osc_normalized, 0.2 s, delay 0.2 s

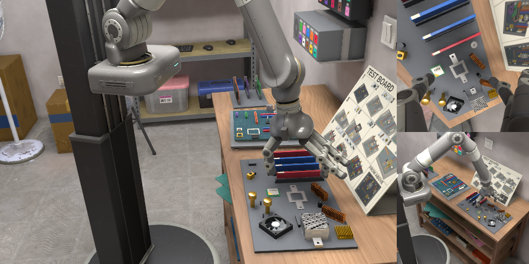R 599 -129 97, 17 -1 -99, 98 -10 17, 122, tips 0 -75 176, 30 122 159, 0 70 178, -30 121 160. Base. Camera 713 -1104 717, -33 83 -46, 94 34 -7

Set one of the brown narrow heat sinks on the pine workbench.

[0.044, 0.013, 0.000, 0.012, 0.026, -0.436, -0.24, 0.000, 0.029, 0.001, 0.000, 0.000, 0.000, 0.000, -0.044, 0.000, 0.000, 0.000, 0.000, 0.000, 0.000, 0.000]
